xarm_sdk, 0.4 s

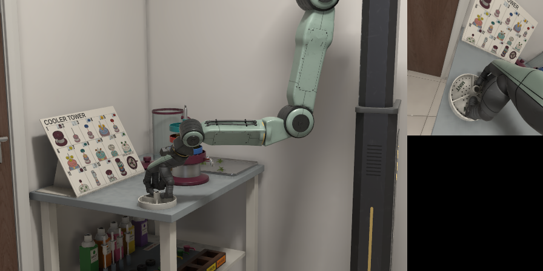R 551 202 22, 4 9 -99, 89 -46 0, 21, tips 22 29 128, 23 84 130, 8 53 90, -13 48 80. Camera -238 1842 548, 35 -92 -17, -93 -36 -1
arm.set_servo_cartesian([550.8, 201.6, 21.8, -179.9, -5.8, 62.7])
arm.set_gripper_position(152)
arm.move_thumb(22.1, 28.6, 128.5)
arm.move_index(22.5, 84.1, 130.1)
arm.move_middle(7.9, 52.5, 89.7)
arm.move_ring(-13.5, 48.4, 79.6)

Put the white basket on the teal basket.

arm.set_servo_cartesian([550.8, 201.5, 22.1, -179.9, -5.8, 62.7])
arm.set_gripper_position(92)
arm.move_thumb(22.1, 33.6, 128.5)
arm.move_index(22.8, 76.7, 130.2)
arm.move_middle(8.1, 52.6, 88.8)
arm.move_ring(-13.5, 48.3, 78.9)
